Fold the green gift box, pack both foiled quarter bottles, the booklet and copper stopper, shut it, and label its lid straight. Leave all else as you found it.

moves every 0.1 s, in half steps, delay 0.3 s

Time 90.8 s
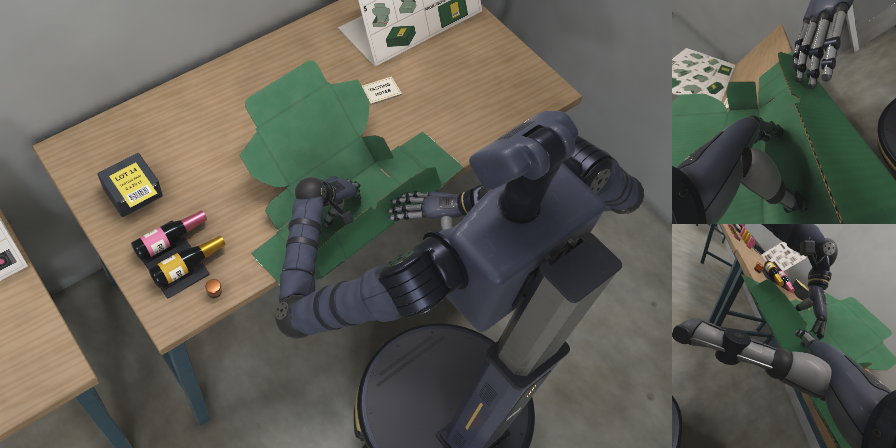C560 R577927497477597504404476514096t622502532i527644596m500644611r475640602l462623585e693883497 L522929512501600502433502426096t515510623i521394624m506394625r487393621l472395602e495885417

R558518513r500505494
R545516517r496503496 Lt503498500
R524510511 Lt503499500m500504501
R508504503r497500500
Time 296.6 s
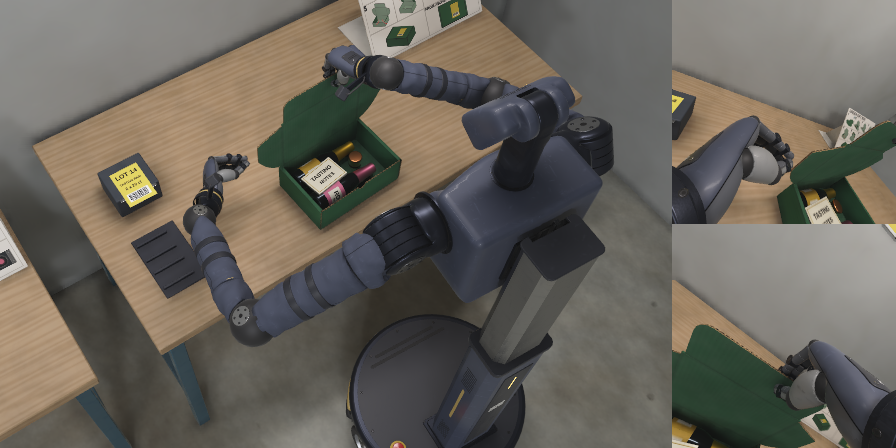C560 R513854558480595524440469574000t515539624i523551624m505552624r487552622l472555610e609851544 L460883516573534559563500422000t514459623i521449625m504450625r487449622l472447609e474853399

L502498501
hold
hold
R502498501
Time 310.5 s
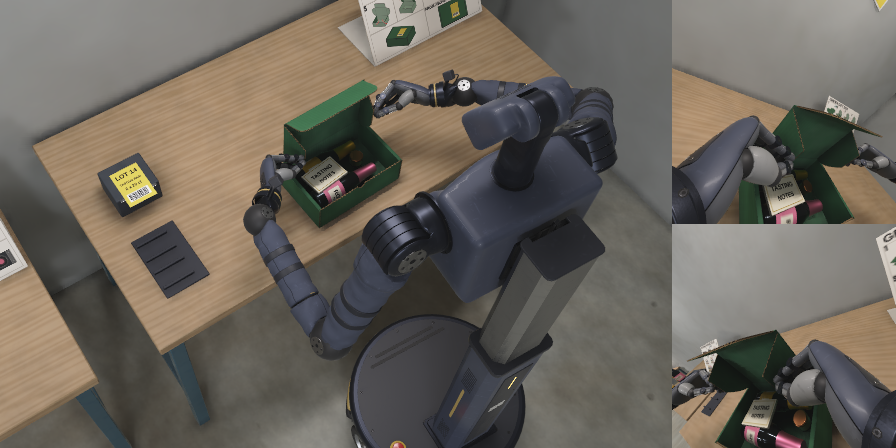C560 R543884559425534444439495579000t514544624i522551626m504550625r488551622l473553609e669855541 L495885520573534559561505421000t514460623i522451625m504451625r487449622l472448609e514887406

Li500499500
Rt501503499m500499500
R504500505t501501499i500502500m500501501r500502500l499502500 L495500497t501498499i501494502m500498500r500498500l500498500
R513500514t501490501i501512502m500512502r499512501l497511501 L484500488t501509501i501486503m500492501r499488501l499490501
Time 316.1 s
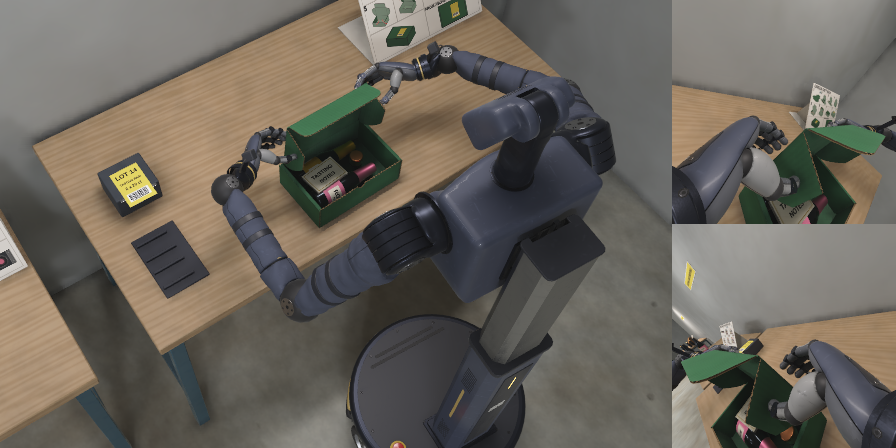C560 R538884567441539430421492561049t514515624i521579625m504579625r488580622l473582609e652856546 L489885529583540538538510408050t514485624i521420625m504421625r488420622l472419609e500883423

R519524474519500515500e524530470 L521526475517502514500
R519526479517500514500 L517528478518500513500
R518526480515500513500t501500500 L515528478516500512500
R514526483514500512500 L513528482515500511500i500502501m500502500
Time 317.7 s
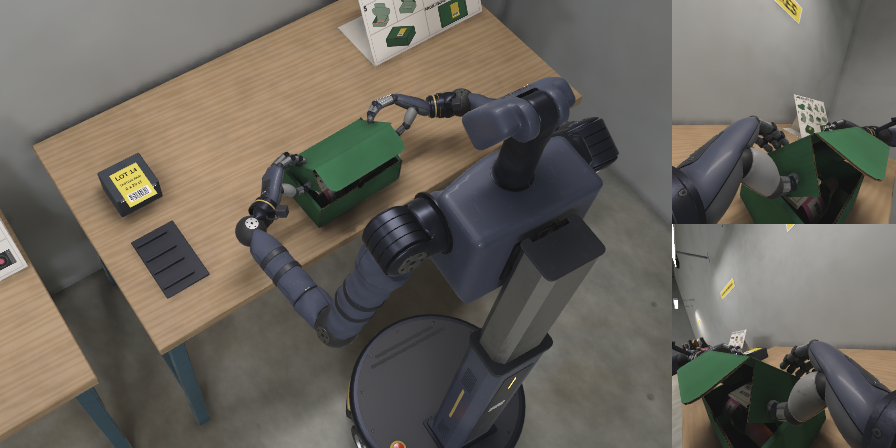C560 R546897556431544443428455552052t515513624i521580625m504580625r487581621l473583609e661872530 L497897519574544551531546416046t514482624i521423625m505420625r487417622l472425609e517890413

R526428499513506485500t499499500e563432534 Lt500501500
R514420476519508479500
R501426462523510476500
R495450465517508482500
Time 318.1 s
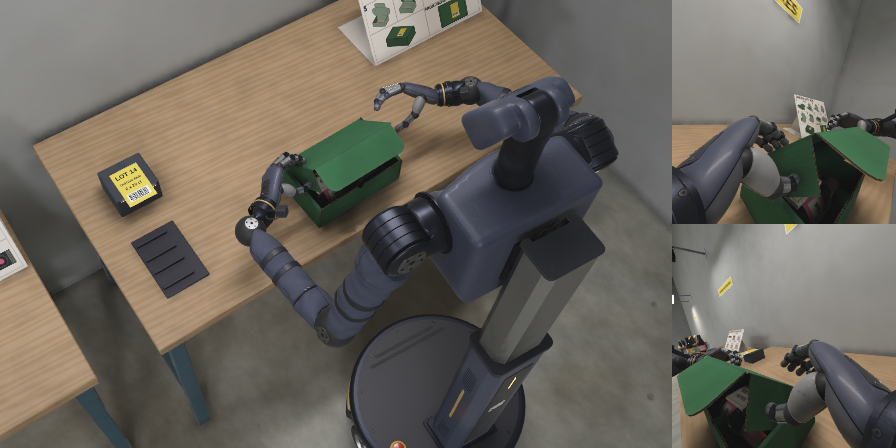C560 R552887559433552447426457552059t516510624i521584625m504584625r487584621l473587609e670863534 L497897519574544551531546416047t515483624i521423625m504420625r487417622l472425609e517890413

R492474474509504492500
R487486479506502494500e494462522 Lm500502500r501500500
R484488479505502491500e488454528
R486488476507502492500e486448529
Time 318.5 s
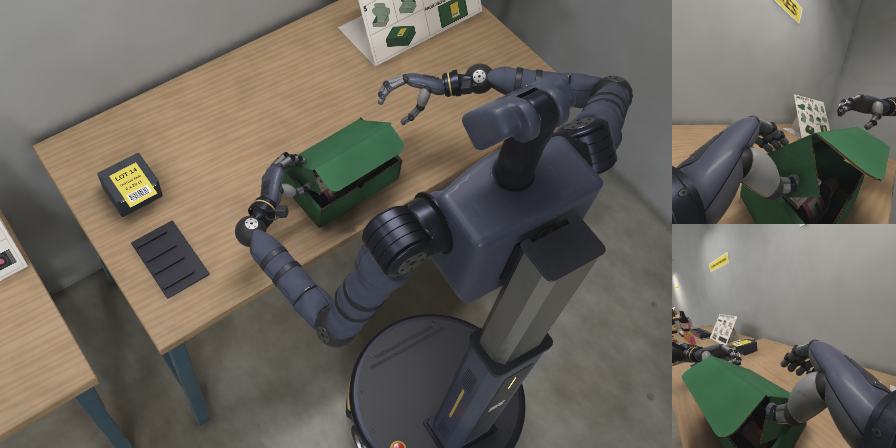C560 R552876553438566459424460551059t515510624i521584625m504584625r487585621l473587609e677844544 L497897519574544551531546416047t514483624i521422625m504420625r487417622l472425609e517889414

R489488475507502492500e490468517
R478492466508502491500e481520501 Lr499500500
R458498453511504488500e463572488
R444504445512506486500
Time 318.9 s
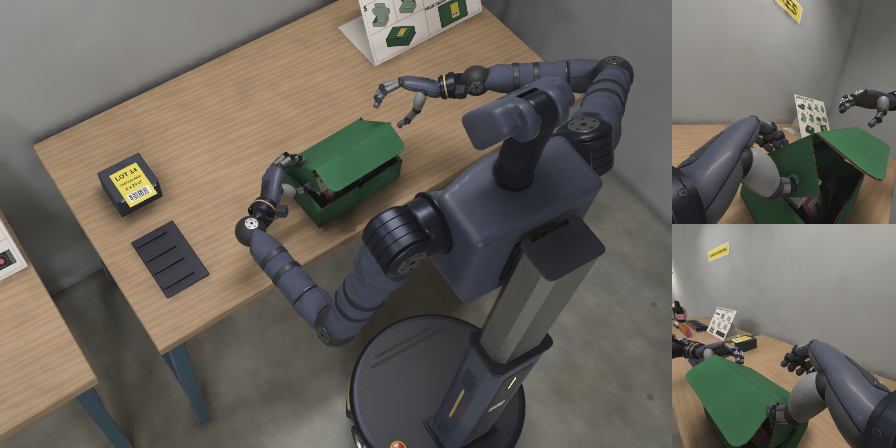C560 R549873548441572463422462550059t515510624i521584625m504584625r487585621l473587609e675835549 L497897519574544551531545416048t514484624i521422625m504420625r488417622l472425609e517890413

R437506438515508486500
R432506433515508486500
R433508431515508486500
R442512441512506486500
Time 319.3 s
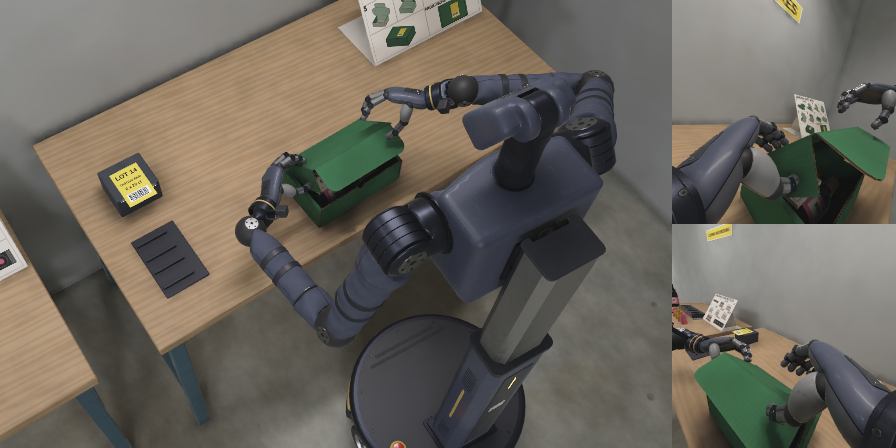C560 R538874536448581472420465549059t515510624i521584625m504584625r487585621l473587609e662851547 L497897519574544551531545416048t514484624i521422625m504420625r487417622l472425609e517890413

R461530468503504488500
R479544497494500490500e473506498 L498500499
R489548512491500492500e490498501 L488494493
R491544516494500494500 L476486486
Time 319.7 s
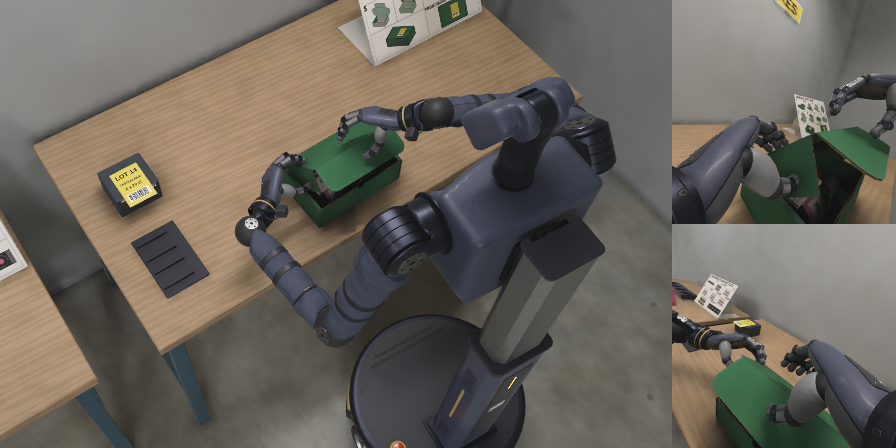C560 R525878525455587480419470551059t515510624i521584625m504584625r487585621l473587609e643861544 L497897519574544551531545416048t514484624i521422625m504420626r487416622l472425609e517890413

R491548511502500501500 L466482478t501501500i500499500m500500499l500493500
R496548507511500509500 L461482475i500498500m500499500r500504500l501494500
R502540501516500512500t498501501 L465482477l501494500
R504532498518500513500t497502501 L474486485i500499500l500498500
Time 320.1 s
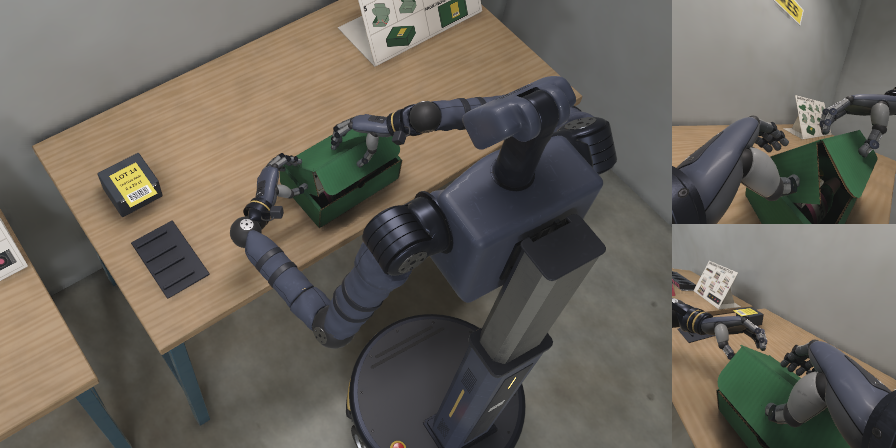C560 R523888527458588477418475552061t516508624i521584625m504584625r487585621l473587609e642862543 L492895516574544551531545416047t514484624i521422625m504421625r487417622l472424609e514888412

R505528496515500513500 L485494494
R505526496515500513500t496504500 L496498500
R504524498516502512500t496505500
R504524498515502511500t496506500
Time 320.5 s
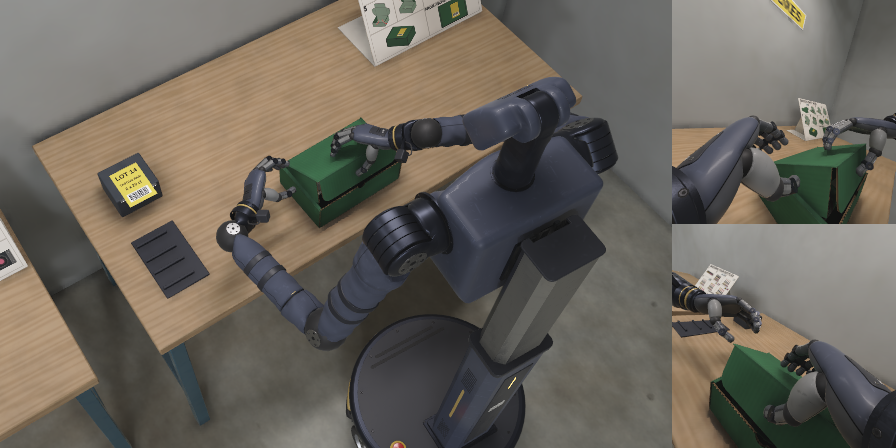C560 R524895526451586487421462548063t517506625i521584625m504584625r487585621l473587609e646869537 L486892512574544551531545416049t515485624i521421625m504420625r487420622l472418609e511887411

R505522496515500511500t496506500
R506520497515500511500t496507499
R508518493511500509500
R514514487506500506500
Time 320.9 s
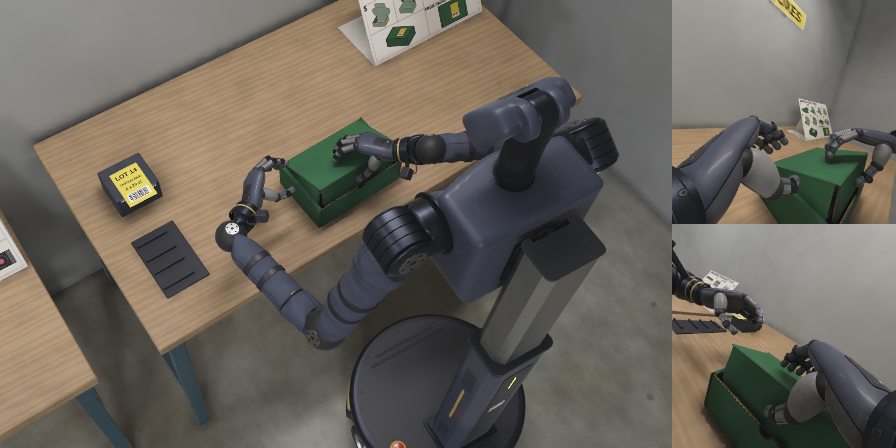C560 R525900525444583496424451543062t516507625i521584625m504584625r487585621l473587609e650875529 L486892512574544551531545416049t515485624i521421625m504420625r487420622l472418609e510887411

R521508480498500499500t496503500
R527502474491500492500t497501500e518494506
R525504473487500490500t501498500e513488514
R518506480485500489500t503496500e505488515
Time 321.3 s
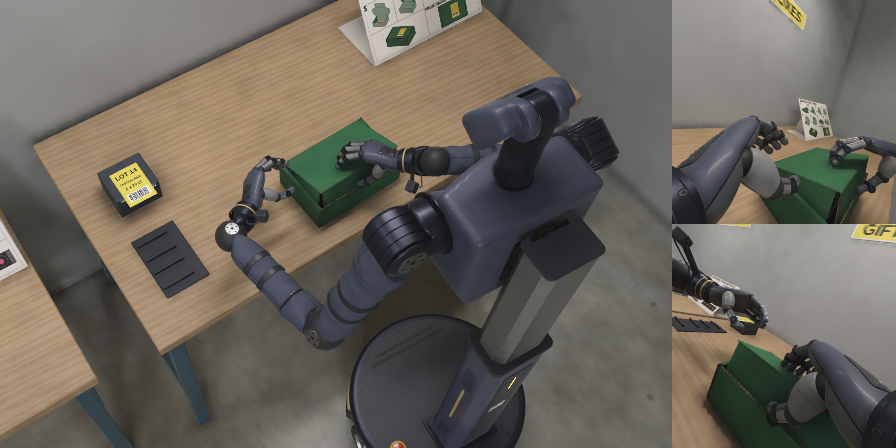C560 R528902522442581499426447542057t513513624i521585625m504586625r487585621l473587609e654879523 L486892512574544551531545416049t515485624i521421625m504420625r487420622l472418609e510887411

R510510487484500488500m501496500
R505512491485500489500r501499501
R503512495487500490500m501495500
R504512498489500491500m500496500
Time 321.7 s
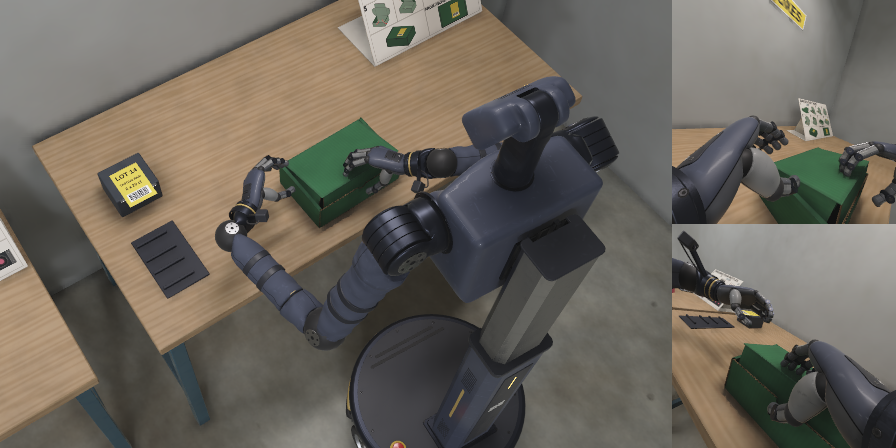C560 R532904517449585489422460548060t515510624i521584625m504586625r487586621l473587609e655876526 L486892512574544551531545416049t515485624i521421625m504420625r487420622l472418609e510887411

R501512498489498491500r500498500
R500512500491498492500r500497500
R500510500492500493500
R500510500491500492500m500502500
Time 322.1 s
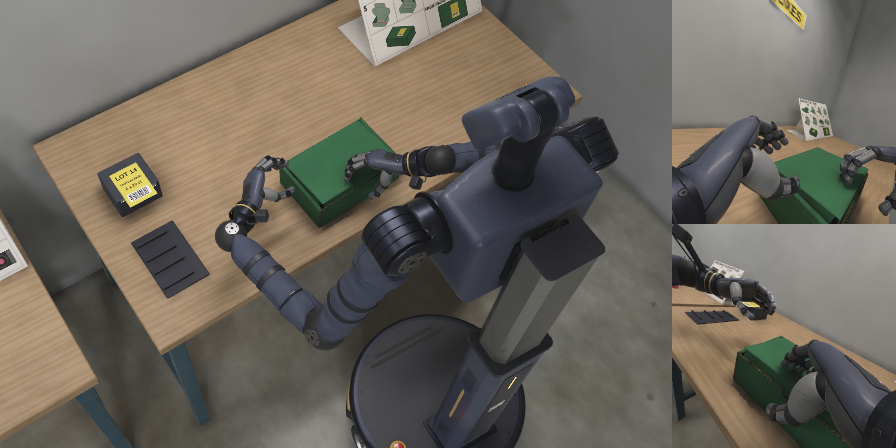C560 R533906516454587482420468550059t515510624i521584625m504583625r488586622l473587609e654875529 L486892512574544551531545416049t515485624i521421625m504420625r487420622l472418609e510887411

R500510500491500492500
R501510498494500494500r499497500
R501506498497500498500
Rr499496499
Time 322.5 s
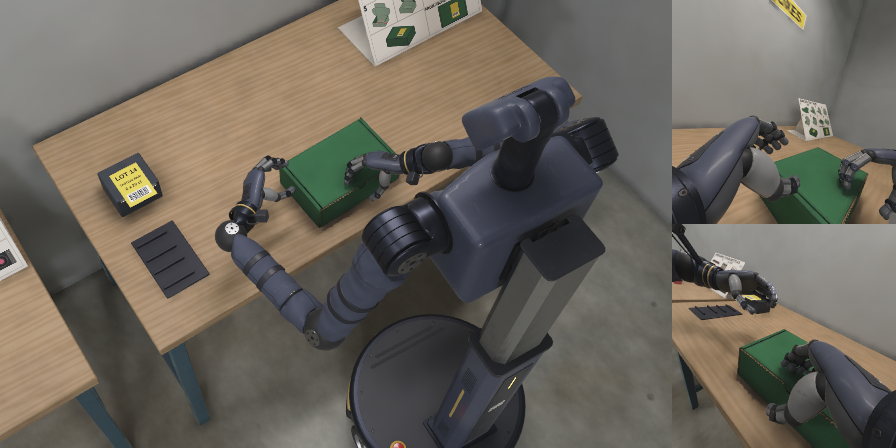C560 R533909516459588477418475551059t515510624i521584625m504584625r488586622l473587609e652873531 L486892512574544551531545416049t515485624i521421625m504420625r487420622l472418609e510887411

hold
hold
R504482500
R510462503r499496500
R509450505r500500501
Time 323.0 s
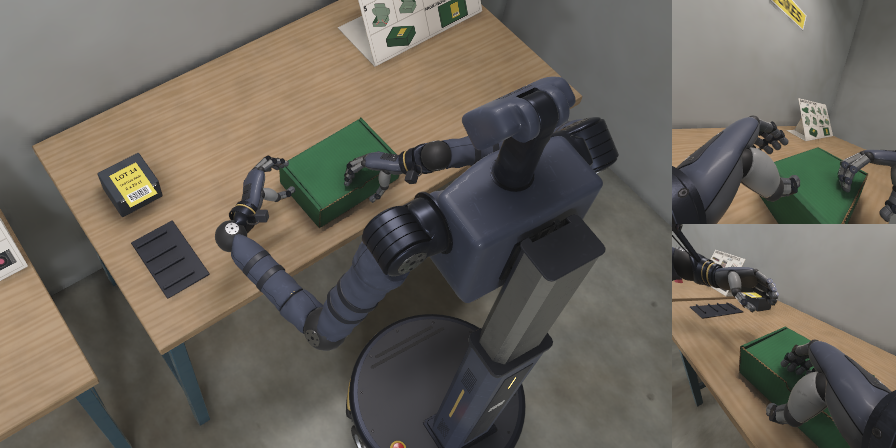C560 R533909516459588476418476552060t515510624i521584625m504584625r488586621l473587609e652873531 L486892512574544551531545416049t515485624i521421625m504420625r487420622l472418609e510887411

R508456502r500502501
R504474500
R502490501
hold
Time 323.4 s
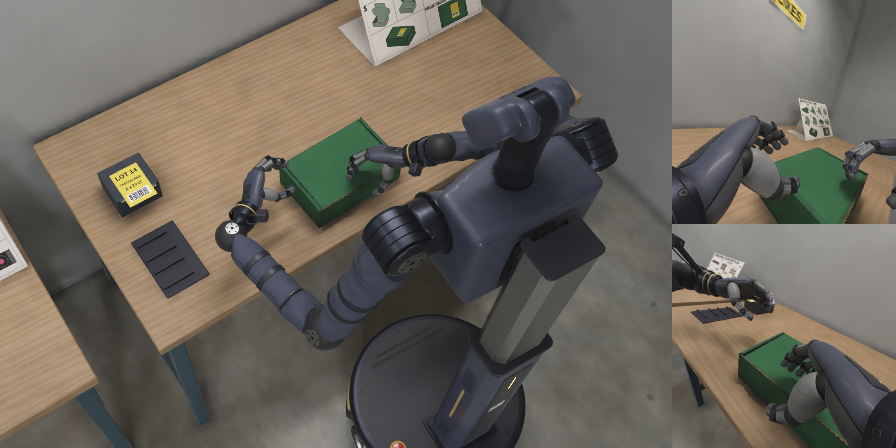C560 R535900516460588475418477552060t515510624i521584625m504584625r487583622l473587609e653870534 L486892512574544551531545416049t515485624i521421625m504420625r487420622l472418609e510887411

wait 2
Lt500504501i500496501m500499500r500501500
Lt500512502i501489502m501492501r501515494l501506500
Lt500520501i502481501m501482501r502534477l504526493
Lt500522498i502482499m502477500r502536457l507541473
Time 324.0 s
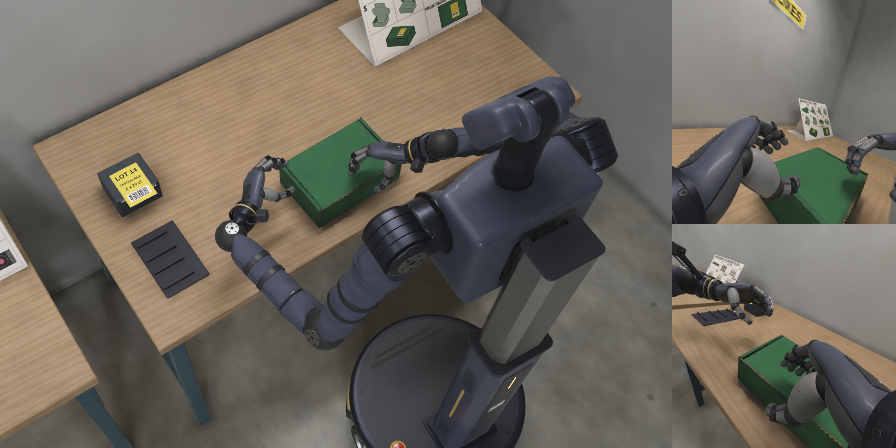C560 R535899516460588475418477552060t515510624i521584625m504584625r487584622l473587609e653870535 L486892512574544551531545416051t515486624i521420626m504420625r487421622l472418609e510887411

Li502486497m502482499r500523456l505534457
Lr500505472l502515463
Lr501500490l501502479
Lr501500498l500500491
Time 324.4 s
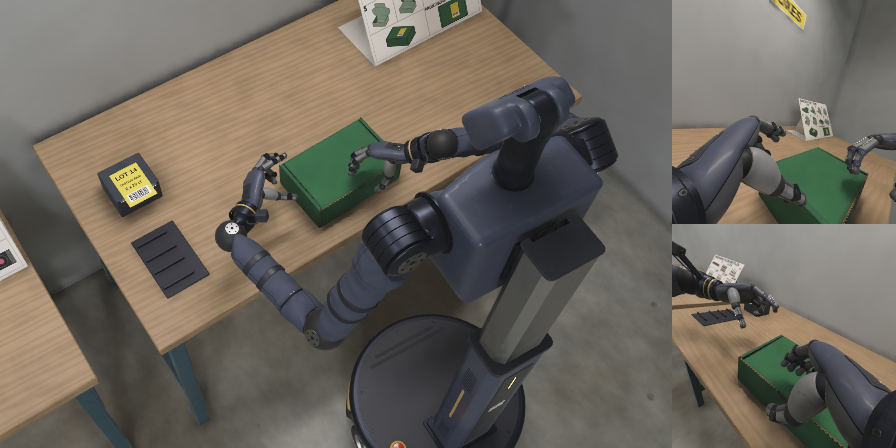C560 R535899516460588475418477552060t515510624i521584625m504584625r487584622l473587609e653870535 L486892512574544551531545416096t515510624i523397625m506396626r489461575l479462575e510887411

Lr501500498l501500496
Lr500500498
Lr500500498l500499499
R503500502501500498500 Lr500500498
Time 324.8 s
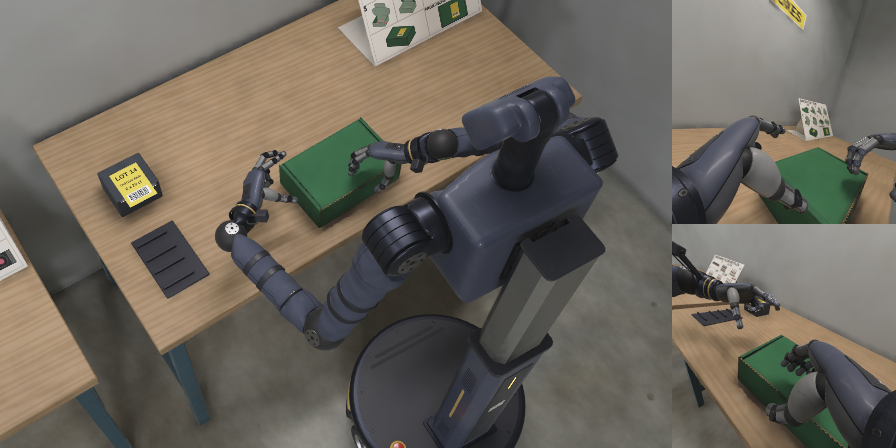C560 R535899516460588475418477552060t515510624i521584625m504584625r487584622l473587609e653870535 L486892512574544551531545416096t515512623i524397625m506394625r490460569l479461561e510887411

R517500514503498495500e512480516 Lr500500498
R536500530507496492500e527466525 Lr500500498
R555498545513496489500e543454529
R568500553516494484500e553446528
R571498557516492484500e555442525
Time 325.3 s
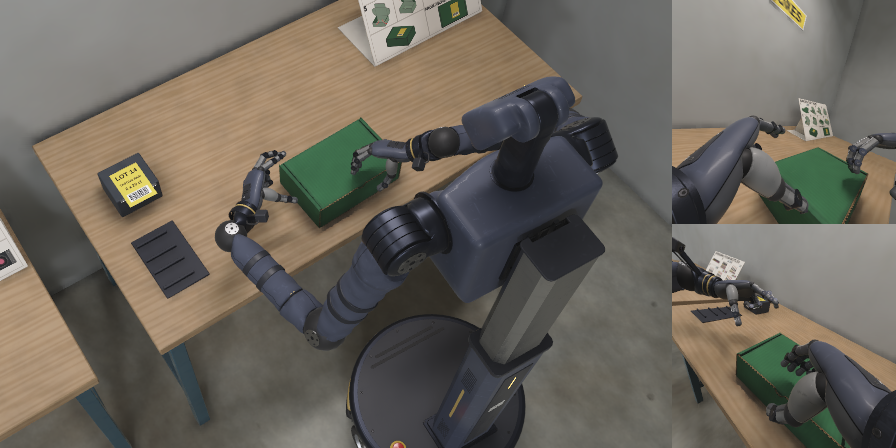C560 R539899520463590477416478550060t515510624i521584625m504584625r487584622l473587609e656866537 L486892512574544551531545416096t515512623i524396625m506394625r490460567l478461560e511887411

R571500557516492484500e555440520
R571500557517492482500
R573500558517494482500
R572500555516494484500
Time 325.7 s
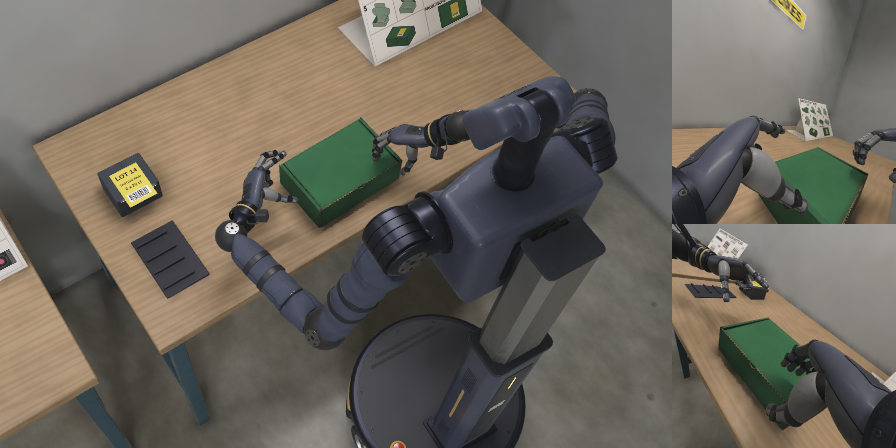C560 R555899532475596488412482543060t515509624i521584625m504584625r487584622l473587609e669854543 L486892512574544551531545416096t515512623i524396625m506394625r490460566l478461560e510887411

R567498552516492484500
R554500543512494486500
R538500531508496491500
R519500515
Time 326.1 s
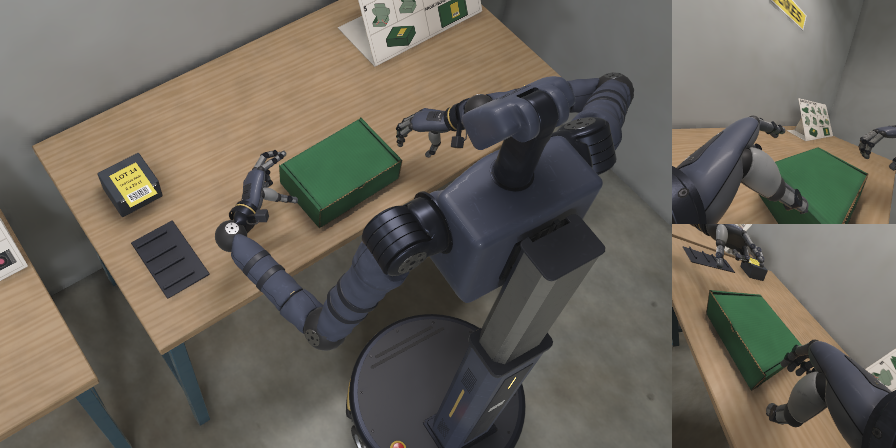C560 R571899545488599499408489536060t515509624i521584625m504584625r487584622l473587609e680842543 L486892512574544551531545416096t515512623i524396625m506394625r490460566l478461560e510887411

hold
hold
hold
hold
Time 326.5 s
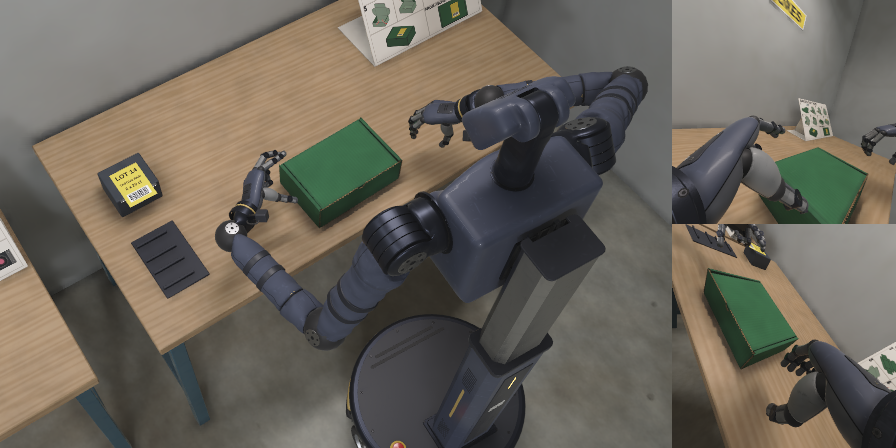C560 R577899549492600503406491534060t515509624i521584625m504584625r487584622l473587609e683839543 L486892512574544551531545416096t515512623i524396625m506394625r490460566l478461560e510887411

hold
R500500500
B505500500
B517500500
B532500501
B541500501
L495506509 B540500500
B529500500
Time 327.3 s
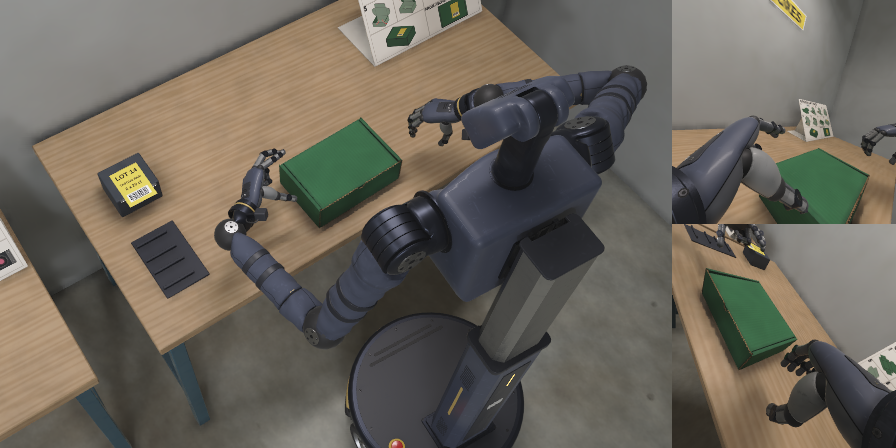C560 R575898553491600503407491534060t515509624i521584625m504584625r487584622l473587609e679839549 L484891515574544551531546417096t515512623i524396625m506394625r490460566l478461560e507887417

B513500500
hold
hold
hold
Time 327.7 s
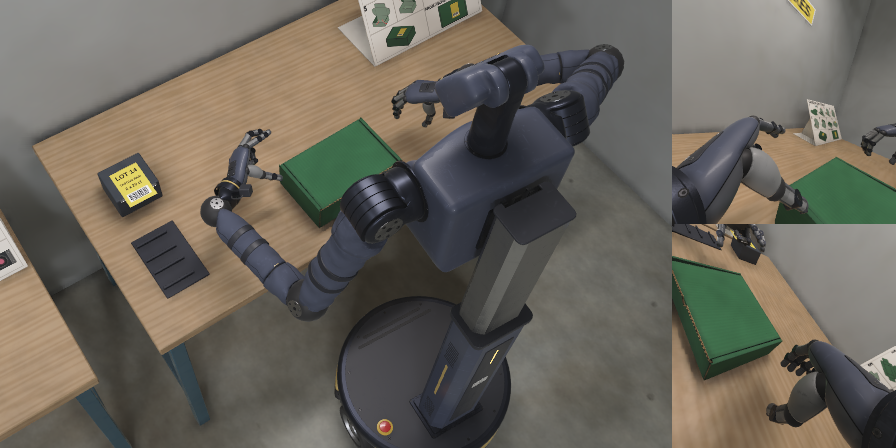C560 R566900568492600502406492534060t515509624i521584625m504584625r487584622l473587609e673839560 L475893531574544551531544416096t515512623i524396625m506394625r490460566l478461560e501887428

hold
hold
hold
hold
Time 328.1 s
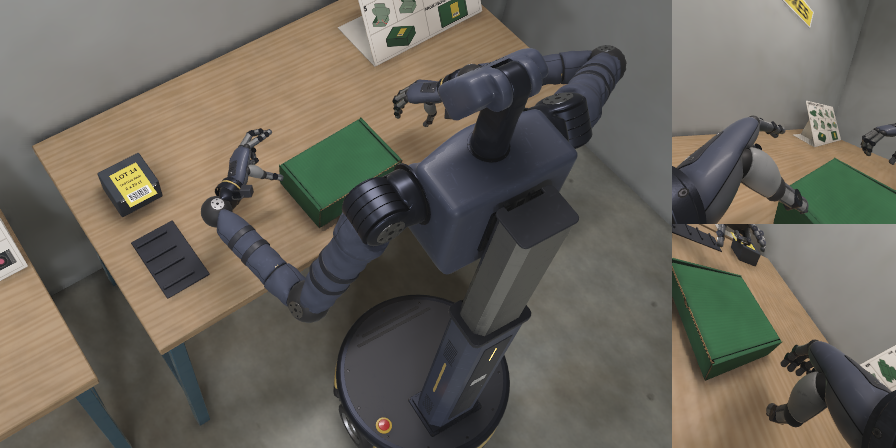C560 R567899566492600503406491534060t515509624i521584625m504584625r487584622l473587609e673839560 L476892529574544551531545416096t515512623i524396625m506394625r490460566l478461560e501887428

hold
hold
hold
hold
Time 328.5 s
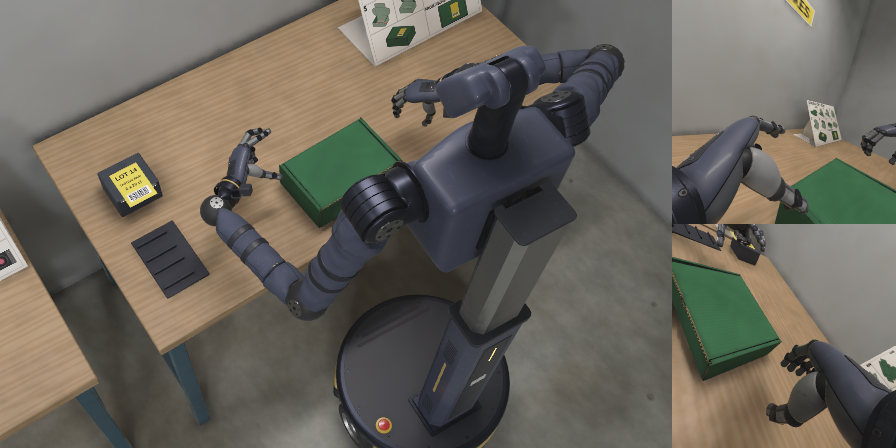C560 R567899566492600503406491534060t515509624i521584625m504584625r487584622l473587609e673839560 L477892529574544551531545416096t515512623i524396625m506394625r490460566l478461560e501887428

hold
R498500511 L486502492501494505500t500492502i500503501m500503500
R495500525 L468508484502486513500t500484501i500511500m500511500
R493500528 L453512477503480518500m500512500
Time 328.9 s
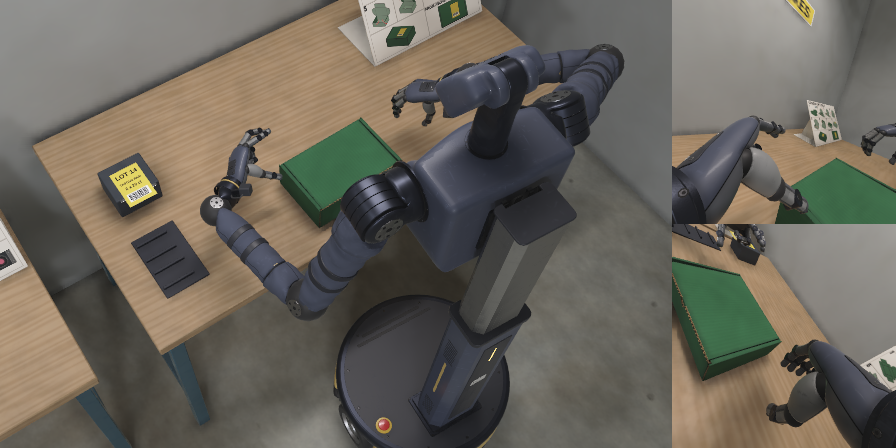C560 R567899566492600503406491534060t515509624i521584625m504584625r487584622l473587609e673839560 L476892529574544551531545416096t515512623i524396625m506394625r490460566l478461560e501887428

R495502525 L443514474505476524500t500490500i500509499m500511500
R498500515 L441516470504474525500t500489500i500510500m500512500
L441516470505474524500t500486500i500512500m500512500
L441516470505474524500t500488500i500512500m500512500
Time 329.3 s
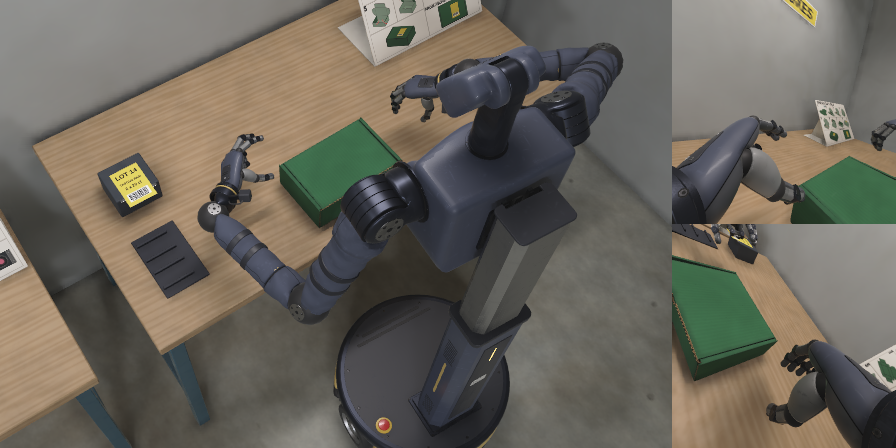C560 R566899571492600502406491534060t515509624i521584625m504584625r487584622l473587609e671838561 L468894526562550560535551421075t515497624i524408625m506405625r490460566l478461560e503887424

L440516472504474525500t500490500i500511500m500512500
L440518472504474525500t500491500i500512500m500512500
L440518472504474525500t500491500i500511500m500512500
L442518473505474524500t501497499i500503499m500503499
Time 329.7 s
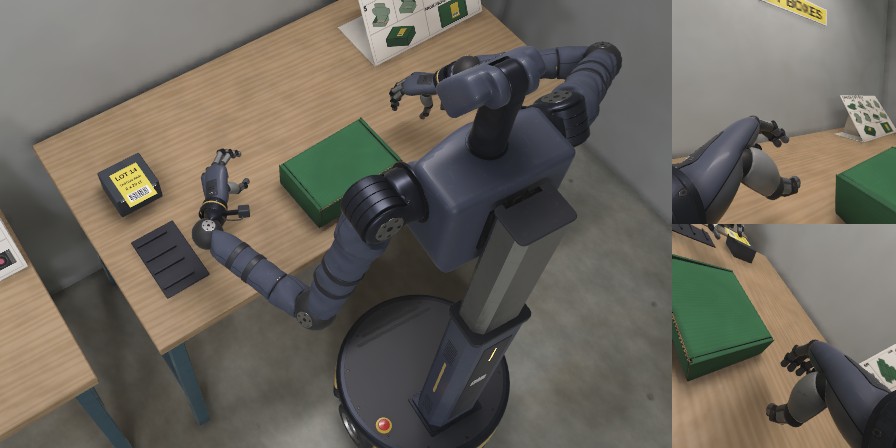C560 R565899572492600503406491534060t515509624i521584625m504584625r487584622l473587609e671838561 L454898520538557572540560431048t515483625i524421625m506419626r490460566l478461560e506888422

L442518473505474524500t502485496i499508498m500508497r500500498l501500498
L442518473504474525500t500498499i500502499m500502499r500499500l501500500
L442516473504474525500t501488497i499507499m500507498r500500498l500500499
L442518473507474525500t499505502i501498501m500499502r500500501l500500501
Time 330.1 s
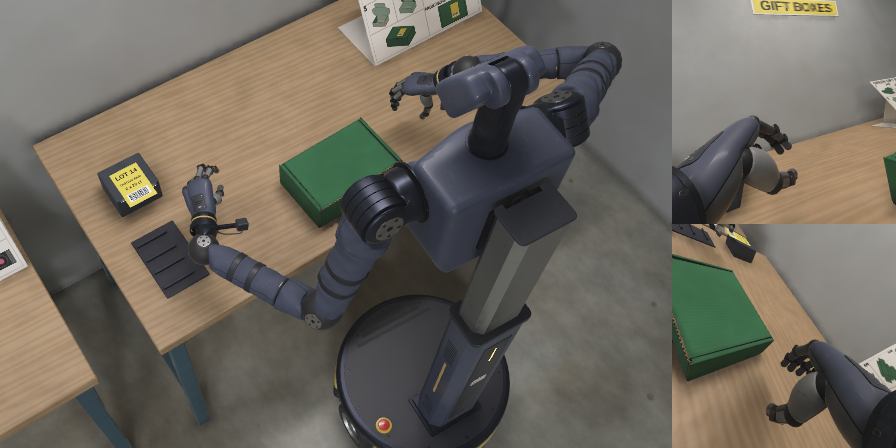C560 R565899572492600503406491534060t515509624i521584625m504584625r487584622l473587609e671838561 L439902514512559579540570441028t515474624i524432625m506431625r490460566l478461560e510890425

L441518475504474525500t500498500i500500501m500501500r500500499l500501500
L441518475504474525500t499507502i501497501m500497502r500500501l500500501
L441520475505474524500m500499501
L441520475505474524500
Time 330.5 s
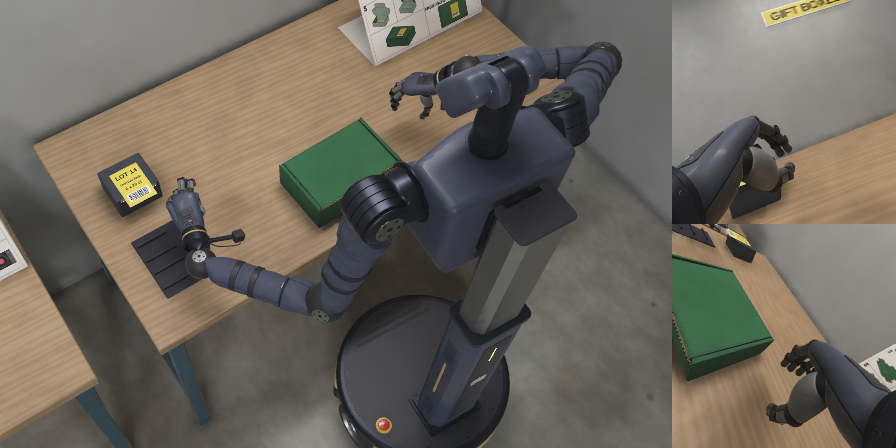C560 R565899572492600503406491534060t515509624i521584625m504584625r487584622l473587609e671838561 L425906508485556582536580452017t515468623i523436625m506435624r490460565l479461559e511891432

L442518476504474525500
L453516482502478520500
L466512487501484514500
R500500500 L482504492500492507500
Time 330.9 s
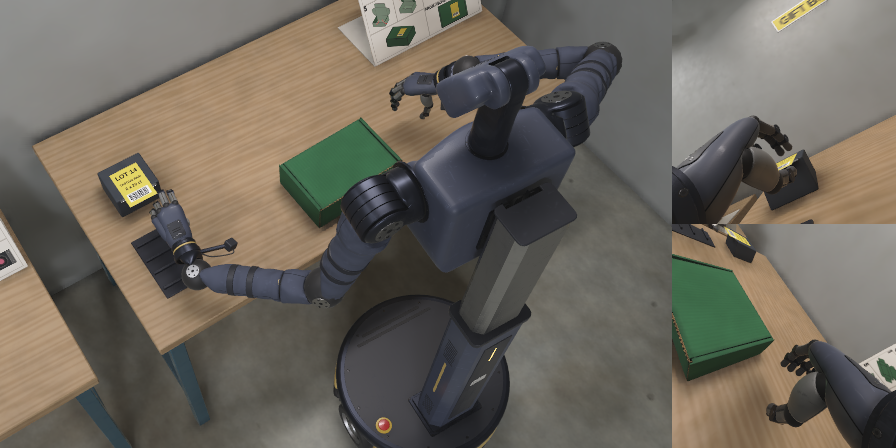C560 R565899572492600503406491534060t515509624i521584625m504584625r487584622l473587609e671838561 L410910502459548578529588462024t515472624i524434625m506434626r490460566l478461560e508890441

L495500497501496503500
hold
L500500500500500500500
L500500500
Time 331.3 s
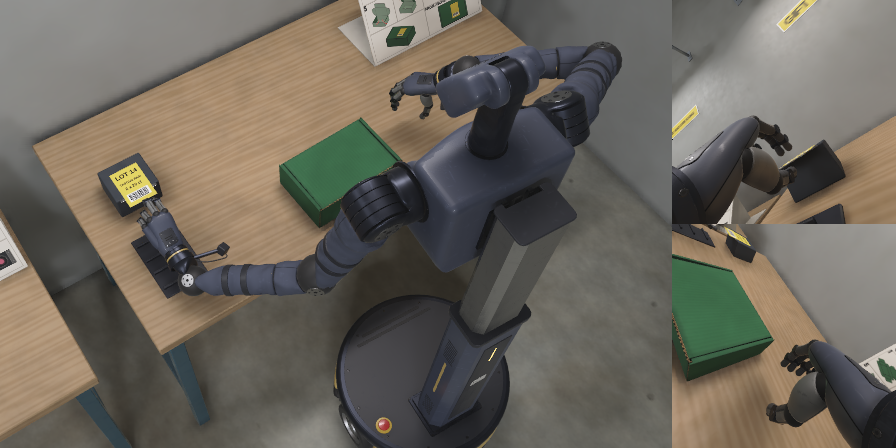C560 R565899573492600503406491534060t515509624i521584625m504584625r487584622l473587609e671838561 L404911499448542574525591465024t515473624i524434625m506434626r490460566l478461560e506889445

L498500503
L489502515
L479502529
L472504540
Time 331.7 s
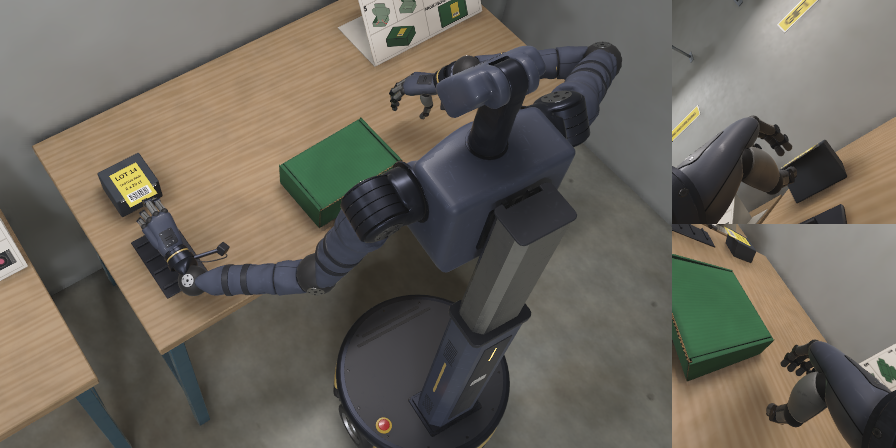C560 R565899572492600503406491534060t515509624i521584625m504584625r487584622l473587609e671838561 L403911500447542574525591466024t515473624i524434625m506434626r490460566l478461560e506889445

L470504540
L478502531
L487500518
L495500509
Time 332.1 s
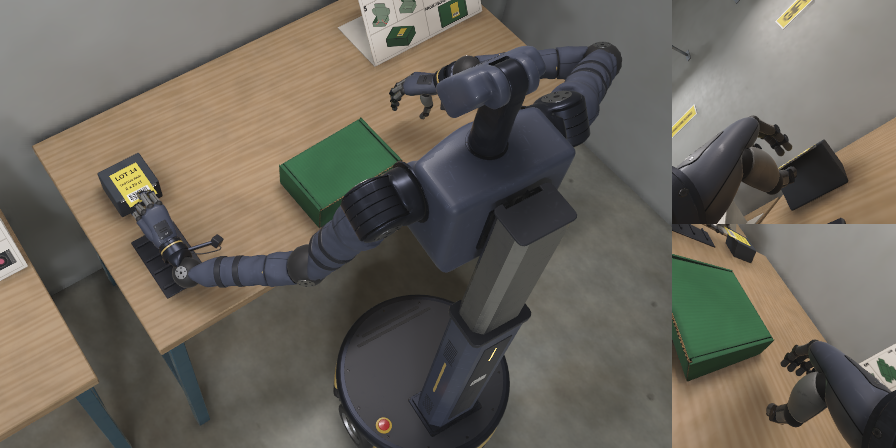C560 R565899573492600503406491534060t515509624i521584625m504584625r487584622l473587609e671838561 L398912508447542574524591466024t515473624i524434625m506434626r490460566l478461560e498886451

hold
hold
hold
Lt500495500i500504500m500506500
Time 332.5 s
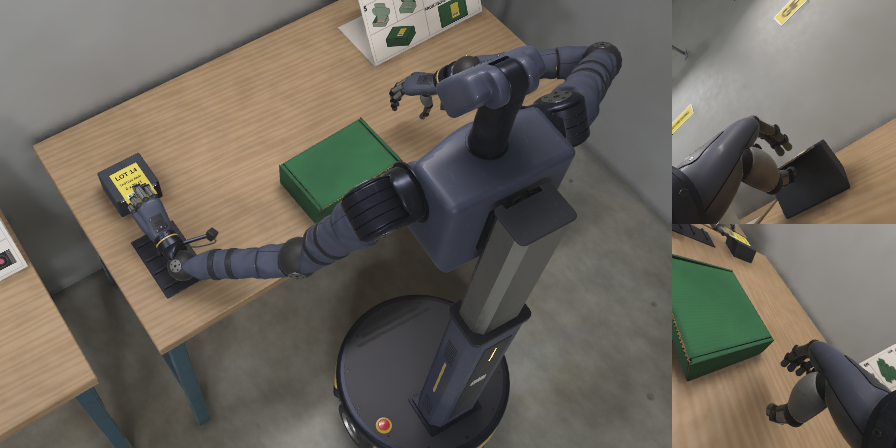C560 R565899572492600503406491534060t515509624i521584625m504584625r487584622l473587609e671838561 L396912510447542574524591466024t515473624i524434625m506434626r490460566l478461560e495884452

hold
Lt500495500i500505500m500506500
Lt500496500i500505500m500506499
Lt500496500i500505500m500506500
Lt500496500i500505500m500505500
Lt500496500i500505500m500505500
